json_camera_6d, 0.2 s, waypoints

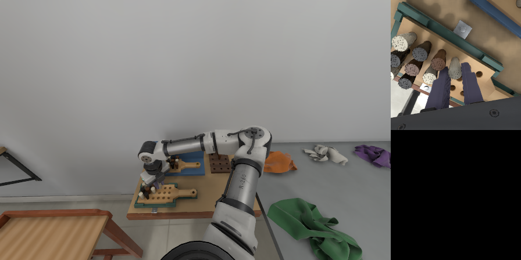R -170 259 620, 0 79 61, 69 -44 57, 17. Base. Camera 646, 0 -80 -60
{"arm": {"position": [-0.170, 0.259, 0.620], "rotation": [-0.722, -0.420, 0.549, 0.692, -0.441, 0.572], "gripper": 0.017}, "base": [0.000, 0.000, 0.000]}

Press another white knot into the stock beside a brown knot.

{"arm": {"position": [-0.171, 0.260, 0.620], "rotation": [-0.722, -0.418, 0.551, 0.691, -0.442, 0.571], "gripper": 0.032}, "base": [0.000, 0.000, 0.000]}
